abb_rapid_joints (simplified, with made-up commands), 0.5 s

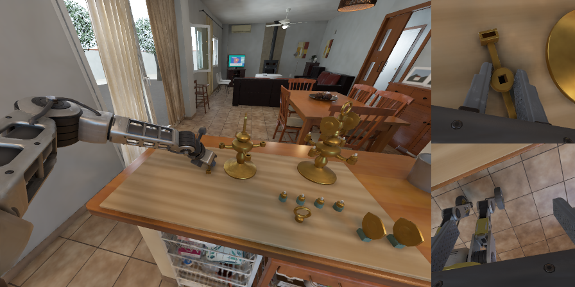R joints 121 72 -96 119 -70 105 -130, 340 -300 217, 0 0 -100, 0 -100 0, 110. L joints 101 48 -123 97 -119 37 56, 582 229 30, 60 -13 -79, -22 -97 0, 27. Torso joints 472. Base. Head 20 31. Camera 124 31 428, 80 30 -52, 35 -94 0
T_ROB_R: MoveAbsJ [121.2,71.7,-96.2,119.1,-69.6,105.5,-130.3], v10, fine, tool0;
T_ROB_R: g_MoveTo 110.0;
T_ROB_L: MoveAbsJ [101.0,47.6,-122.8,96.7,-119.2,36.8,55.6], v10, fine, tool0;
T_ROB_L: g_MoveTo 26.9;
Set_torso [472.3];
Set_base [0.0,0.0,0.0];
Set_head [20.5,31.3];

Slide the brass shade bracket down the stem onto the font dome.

T_ROB_R: MoveAbsJ [121.2,71.7,-96.2,119.2,-69.6,105.4,-130.2], v10, fine, tool0;
T_ROB_L: MoveAbsJ [106.5,48.8,-123.7,100.3,-115.5,39.7,54.7], v50, fine, tool0;
T_ROB_L: g_MoveTo 0.0;
